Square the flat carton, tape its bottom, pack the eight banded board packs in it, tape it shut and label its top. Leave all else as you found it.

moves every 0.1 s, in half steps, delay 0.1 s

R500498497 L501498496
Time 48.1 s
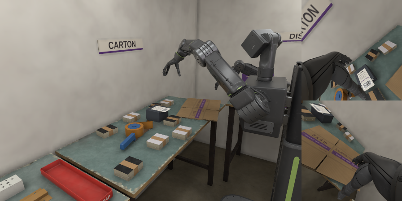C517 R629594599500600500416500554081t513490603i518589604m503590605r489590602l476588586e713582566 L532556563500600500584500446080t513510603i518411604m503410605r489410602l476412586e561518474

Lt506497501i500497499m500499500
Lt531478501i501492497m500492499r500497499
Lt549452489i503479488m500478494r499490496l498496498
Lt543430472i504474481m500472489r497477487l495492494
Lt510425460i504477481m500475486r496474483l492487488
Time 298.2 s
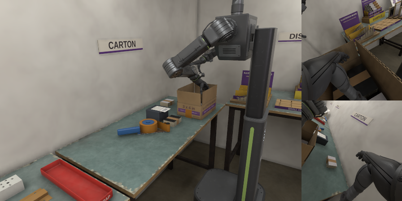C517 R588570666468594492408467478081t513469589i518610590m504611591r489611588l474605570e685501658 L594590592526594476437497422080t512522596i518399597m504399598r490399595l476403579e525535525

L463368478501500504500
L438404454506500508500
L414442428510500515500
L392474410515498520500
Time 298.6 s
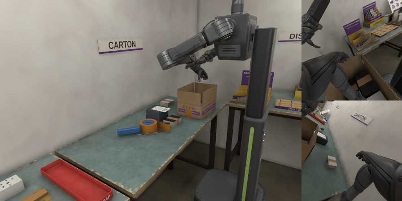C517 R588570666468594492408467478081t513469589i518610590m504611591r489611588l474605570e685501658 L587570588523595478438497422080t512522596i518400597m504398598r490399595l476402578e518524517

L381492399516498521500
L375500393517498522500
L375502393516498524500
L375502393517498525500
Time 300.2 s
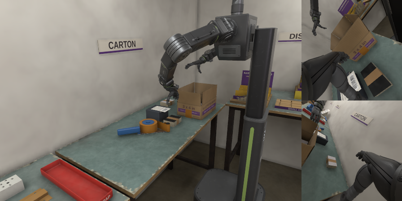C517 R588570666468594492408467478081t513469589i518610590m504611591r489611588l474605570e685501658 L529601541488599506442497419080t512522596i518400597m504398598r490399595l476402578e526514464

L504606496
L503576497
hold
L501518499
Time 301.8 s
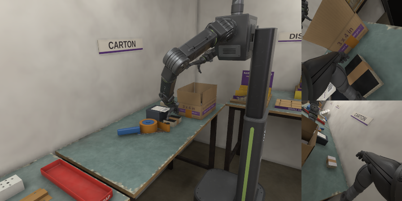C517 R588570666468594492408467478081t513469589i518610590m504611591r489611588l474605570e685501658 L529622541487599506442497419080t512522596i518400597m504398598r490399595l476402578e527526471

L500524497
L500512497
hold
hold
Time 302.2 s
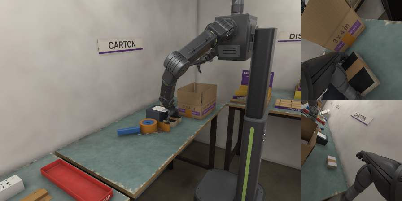C517 R588570666468594492408467478081t513469589i518610590m504611591r489611588l474605570e685501658 L529626541487599506442497419080t512522596i518400597m504398598r490399595l476402578e528528472

hold
Lt501496503i500504503m500506504r500506504l500505504
Lt501489507i500509507m500512507r500512507l500510508
Li500511507m500513506r500513506l500510508
Lt500495503i500499499m500509503r500508502l500510506
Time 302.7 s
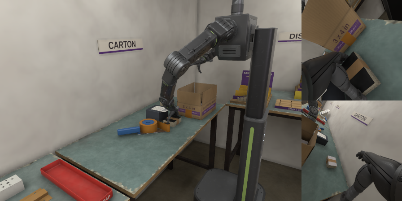C517 R588570666468594492408467478081t513469589i518610590m504611591r489611588l474605570e685501658 L529626541487599506442497419080t513520599i518402600m504406604r490406601l476410584e528528472

Lt500493502i499506502m500500499r500501500l500502501
Lt500483505i499511504m500500499r500498500
Lt500475506i500516505m500502499r500498500
Lt499478505m500504500r500503501
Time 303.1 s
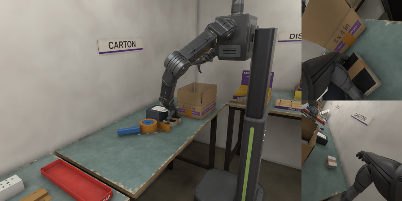C517 R588570666468594492408467478081t513469589i518610590m504611591r489611588l474605570e685501658 L529626541487599506442498419080t513517600i517402600m503406603r489406601l476412586e528528471

Lm500505501r500505502
Lm500507501r500506502
L501500499t499482504
L501498499
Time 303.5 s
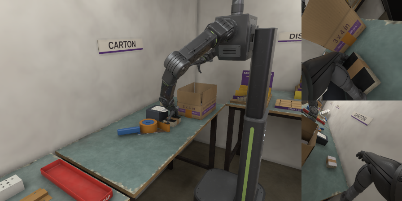C517 R588570666468594492408467478081t513469589i518610590m504611591r489611588l474605570e685501658 L529626541487599506442497419080t513515601i518405601m503406602r489406601l476412585e528528471

L501496499
hold
L501494499
L501490499
L501480499t498483504i500511504r500507502
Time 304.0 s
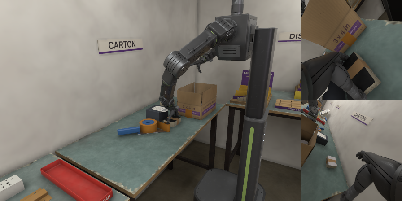C517 R588570666468594492408467478081t513469589i518610590m504611591r489611588l474605570e685501658 L529626541487599506442497419080t513515601i518405601m503406602r489406601l476412585e527527471

L501462499e489470492
L501432499
L501396499
L501370499t497482504i501510503
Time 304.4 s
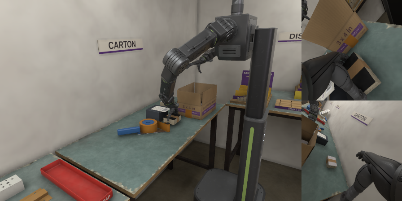C517 R588570666468594492408467478081t513469589i518610590m504611591r489611588l474605570e685501658 L529618541487599506442497419080t513516601i518405601m503406602r489407601l476412585e526520468

L503356497
L504350499
L501350499
L504352501
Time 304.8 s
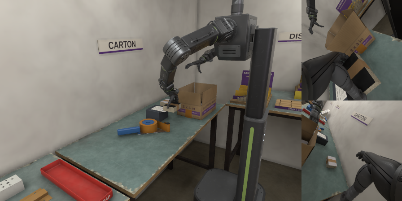C517 R588570666468594492408467478081t513469589i518610590m504611591r489611588l474605570e685501658 L529595541487599506442497419080t513516601i518405601m503406602r489407601l476412585e528508459

L507358504
L523380522t497483503
L548416549500502500500
L571452576e461518554
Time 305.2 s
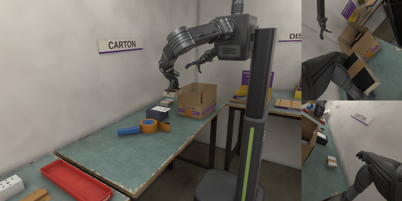C517 R588570666468594492408467478081t513469589i518610590m504611591r489611588l474605570e685501658 L531573543487599506442497419080t513515601i518405600m503406602r489406601l476412585e529502456

L588476596500502500500e446536584
L598488606e441546607
L601494608501502499500t496485503m500508502r501508502
L602494610501502499500
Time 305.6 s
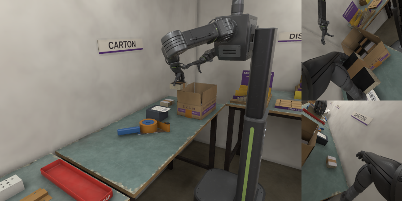C517 R588570666468594492408467478081t513469589i518610590m504611591r489611588l474605570e685501658 L544569559486599505441496419080t513514601i518405600m503406602r489406600l476412585e520509471

L604494608501504499500
L604494608
L604494608
L602496610503502500500
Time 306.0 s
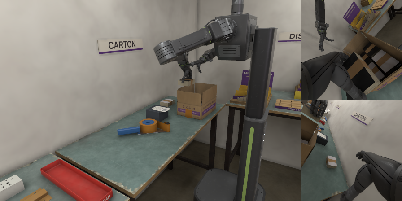C517 R588570666468594492408467478081t513469589i518610590m504611591r489611588l474605570e685501658 L561569577487599505440496420080t512515601i518405600m504406603r490406600l476412585e515520496

L601496608503502500500
L592510600e532540642
L575534583501502499500
L551570563
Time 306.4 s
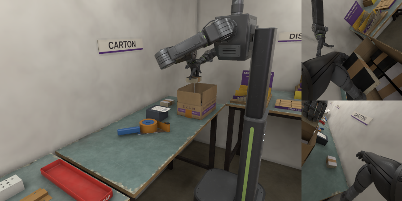C517 R588570666468594492408467478081t513469589i518610590m504611591r489611588l474605570e685501658 L576569596487599505439496421080t512515601i518405600m504406603r490406600l476412585e520527521

L526604542
L508630527t497486503i500509503r499508503
L499642518
L497646514
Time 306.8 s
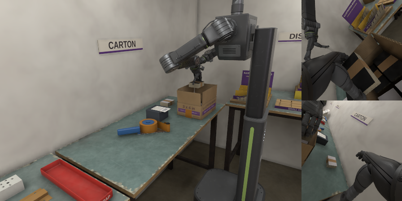C517 R588570666468594492408467478081t513469589i518610590m504611591r489611588l474605570e685501658 L581586604487599506439496421080t512515601i518405600m503406603r489406600l476412585e527536525

L497644511t498486503r500510503
L500628506
L500602500
L499570496
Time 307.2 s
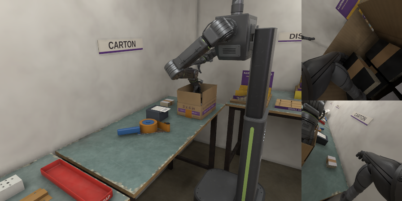C517 R588570666468594492408467478081t513469589i518610590m504611591r489611588l474605570e685501658 L581608606487599506438497421080t513515601i518405600m503406603r489407601l476412585e534544526

hold
hold
hold
L500500497
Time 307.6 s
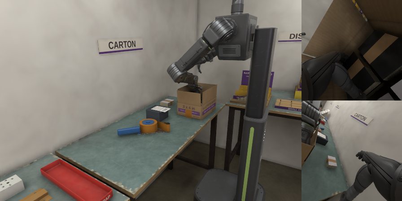C517 R588570666468594492408467478081t513469589i518610590m504611591r489611588l474605570e685501658 L581615606487599506438497421080t513515601i518405600m503406603r489407601l476412585e535546526

hold
Lt499489503i500506503m501506501r500508502
L500496497t499497501i500502501m500502500r500503501
L500492497t500501500i500500499m500499500r500499500
L499482496t499501499i500499499m500498499r500498499l500498499
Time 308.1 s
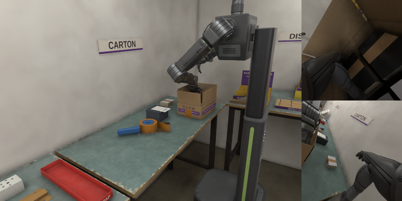C517 R588570666468594492408467478081t513469589i518610590m504611591r489611588l474605570e685501658 L581615606487599506438497421080t514516601i518404600m503405603r489406601l476412585e535546526

L497466492t499501499i500499499m500498499r500498499l500497498e482484499
L496442487t498502499i500498499m500498498r500498498l500497498
R493502493503498500500 L494418483t500505497i500494496m500494496r500493495l500493495
R460528475508488497500 L498386479t500510493i500488492m500489492r500490492l499491492
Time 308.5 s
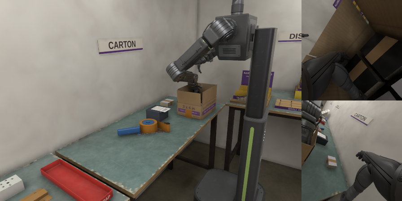C517 R588570666468594492408467478081t513469589i518610590m504611591r489611588l474605570e685501658 L580609605487599506438497421080t512518599i518402599m503403601r489404599l476409584e531543524

R420556456517478494500 L504360479t501509493i500491494l499489490
R390578441524470492500 L505344480t500506495i500496497r500493494
R376586436528466491500 L502342477t500503497
R373588433531464491500e363578512 L487360468501496499500e456436488
